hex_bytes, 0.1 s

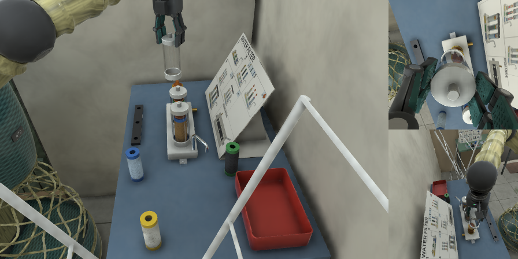R -89 399 978, 0 100 1, 90 0 -43, 56. Camera 721, -2 63 78, 100 3 0

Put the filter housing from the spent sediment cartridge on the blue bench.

7917678557F7806A3A9EB
